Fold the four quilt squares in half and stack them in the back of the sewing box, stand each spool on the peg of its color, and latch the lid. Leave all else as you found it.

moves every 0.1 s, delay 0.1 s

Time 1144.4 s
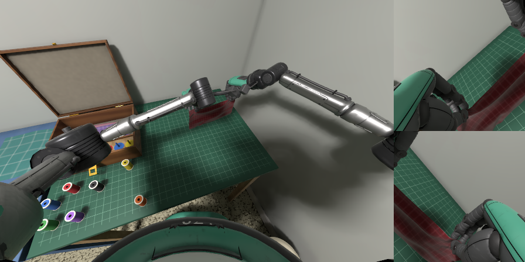C553 R539600372494598516441483579000t515540622i520553625m504553624r488549622l472551609e605556277 L500599354494599516521517404000t515460623i521447626m504448624r487453622l472451609e429572290 E500548

R494497498501502500500 L492497500501502500500
R490496497501503500500 L488496501501503500500
R487494496501503500500 L484495502501503500500e482495498
R484493496501504500500 L481493502501504501500
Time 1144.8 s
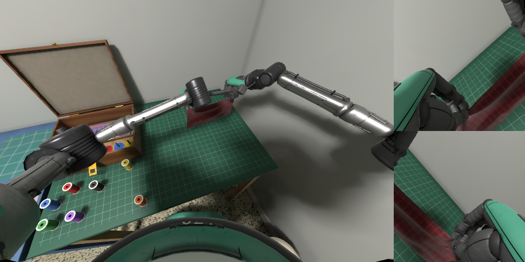C553 R536598372494598518444482581000t515540622i520553625m504553624r488549622l472551609e604556277 L496598355495598517518518403000t515460623i521447626m504448624r487453622l472451609e424571289 E500548

R482492496502505500500 L479492502502505501500
R481492495502505500500 L478491503502505500500
R480493494502505500500 L477492502502505500500
R481492495502505501500 L478492502502505501500
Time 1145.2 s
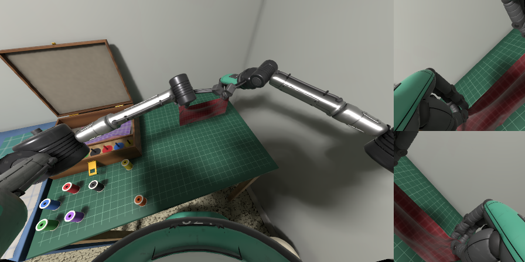C553 R528595370495598521450480584000t515540622i520553625m504553624r488549622l472551609e602557279 L487594356495598520511521403000t515460623i521447626m504448624r487453622l472451609e413569286 E500548

R481492495502505501500 L478493503502506501500
R481493494502505500500 L478493503502506500500
R480493494502505500500e490500508 L478492503502505500500
R480492495502505500500 L478492503502505501500
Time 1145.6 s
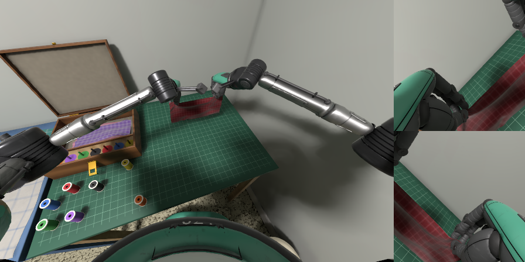C553 R520592368496597524457477587000t515540622i520553625m504553624r488549622l472551609e598558282 L478591357497597524502524403000t515460623i521447626m504448624r487453622l472451609e404566281 E500548

R480492495502505500500 L478491503502505501500
R480492494502505501500 L478492503501505500500e479489488
R479492494502505501500 L478492503501505500500e479488487
R479492495501505500500 L478492503502506501500
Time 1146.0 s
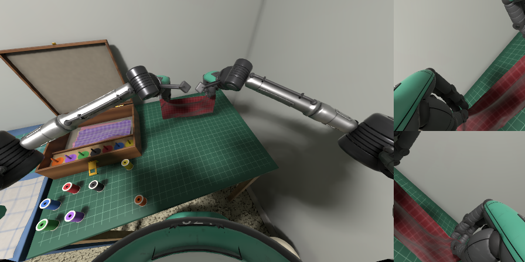C553 R511589366497596527464474589000t515540622i520553625m504553624r488549622l472551609e592560286 L468588359498596526495526404000t515460623i521447626m504448624r487453622l472451609e395562276 E500548

R479492495501505500500 L478492503502506501500
R479492494502505500500 L478492503502505500500
R479492494502505500500 L478491503502505500500
R479492494502505500500 L478492503502505501500
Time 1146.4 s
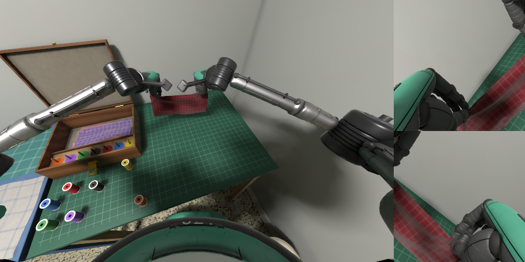C553 R502585363499596529471472591000t515540622i520553625m504553624r488549622l472551609e584561290 L459585361499596529486529405000t515460623i521447626m504448624r487453622l472451609e388558269 E500548

R479492495502505500500 L478492503502505501500
R479492495502505501500 L478492503502506500500
R479493495502505501500e480497508 L479492503502506500500
R481493495502505500500 L481493503502505500500
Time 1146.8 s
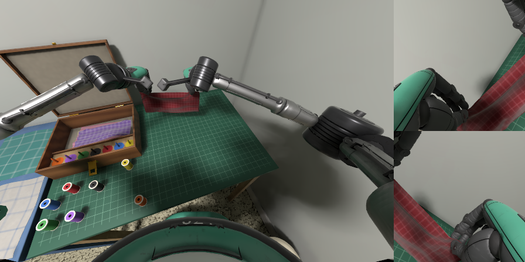C553 R492582361501595532479469593000t515540622i520553625m504553624r488549622l472551609e575560294 L449581362501595532478532408000t515460623i521447626m504448624r487453622l472451609e382554263 E500548

R484493495502504500500 L483494502502504500500
R488495496501503500500 L488495501501503501500
R492497498501502500500 L492496501
R496498499 L495498501500501500500
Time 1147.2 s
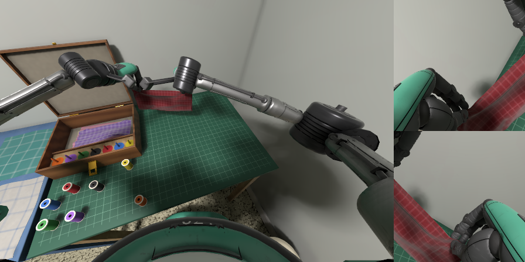C553 R486579360502594534484467593000t515540622i520553625m504553624r488549622l472551609e569560296 L443579363502594534473533410000t515460623i521447626m504448624r487453622l472451609e380551260 E500548

hold
hold
hold
hold
